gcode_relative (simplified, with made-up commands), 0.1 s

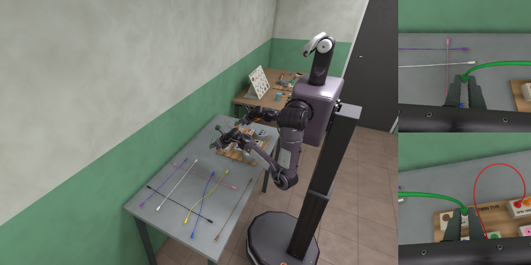R 526 -162 240, 73 0 -68, 0 -100 0, 11. L 526 166 241, 73 0 -69, 0 -100 -1, 11. Base. Camera -102 1089 1095, 52 -65 -56, -80 -60 -4

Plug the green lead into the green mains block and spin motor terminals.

T1 G91 G1 X0.0 Y0.0 Z0.0 A0.0 B0.0 C0.0 S5.8
T2 G91 G1 X0.0 Y0.0 Z0.0 A0.0 B0.0 C0.0 S6.0
M100 (base) -4.5 -28.7 -0.5
